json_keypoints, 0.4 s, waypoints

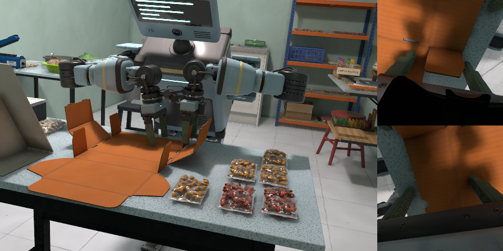R 480 31 15, 2 23 -97, 100 1 2, 110. L 485 138 41, 0 0 -100, -100 0 0, 92. Base. Camera 1594 421 382, -93 -24 -26, -27 96 8
{"right": {"points": [478.3, 3.8, 132.0, 415.4, 30.1, 13.8, 545.4, 32.1, 16.6]}, "left": {"points": [484.6, 137.3, 161.3, 428.6, 138.0, 41.2, 541.0, 137.7, 41.3]}, "base": [0.0, 0.0, 0.000]}

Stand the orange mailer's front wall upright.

{"right": {"points": [479.6, 3.5, 115.3, 409.2, 28.3, 1.0, 539.1, 30.2, -4.6]}, "left": {"points": [513.6, 128.0, 185.2, 457.5, 128.9, 65.2, 569.9, 128.9, 65.3]}}
